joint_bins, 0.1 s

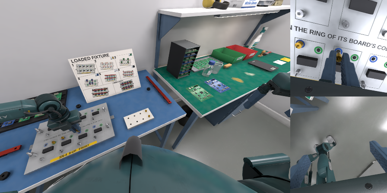R joints 101 103 -79 124 -79 110 -135, 266 -446 269, 0 0 -100, -39 -92 1, 110. L joints 95 69 -120 115 -99 67 -113, 375 326 49, 0 0 -100, 34 -94 0, 11. Torso joints 453. Base. Camera 109 -8 532, 70 -7 -72, -10 -99 0

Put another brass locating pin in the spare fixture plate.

128 128 128 128 128 128 128 255 127 128 128 128 127 127 128 0 128 128 128 128
